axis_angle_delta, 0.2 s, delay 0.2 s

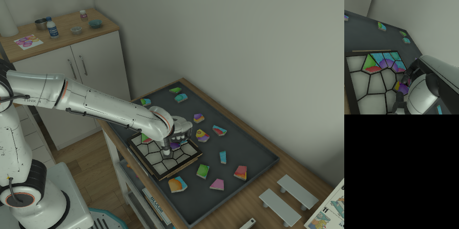R 561 -68 20, 4 -6 -100, 82 58 0, 16, tips 25 41 155, 25 92 157, 9 64 90, -14 60 80, -31 60 73. Base. Camera 194 -623 807, 41 61 -68, 82 -58 -3

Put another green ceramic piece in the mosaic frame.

position: 0.0 0.0 0.7; gripper: 1.6; thumb: 0.0 -0.1 0.0; index: -0.1 0.2 0.0; middle: 0.0 -0.2 1.4; ring: 0.0 -0.2 1.2; little: 0.1 -0.4 1.0
base: 0.0 0.0 0.0
